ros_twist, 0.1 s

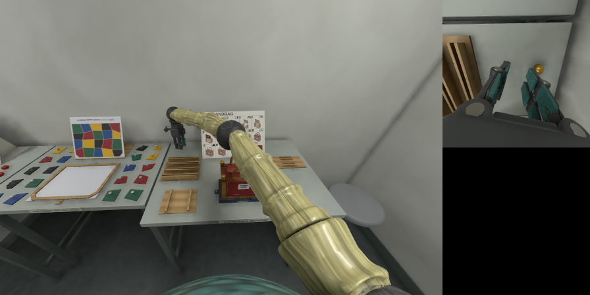R 1013 34 50, 0 -1 -100, 87 -50 0, 34. Base. Camera 135 -22 646, 78 -21 -60, -26 -97 0

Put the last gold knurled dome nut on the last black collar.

twist: {linear: {x: 0.000, y: 0.000, z: 0.000}, angular: {x: 0.00, y: 0.00, z: 0.00}}
gripper: {position: 0.034}
cmd_vel: {linear: {x: 0.159, y: 0.000}, angular: {z: -0.01}}
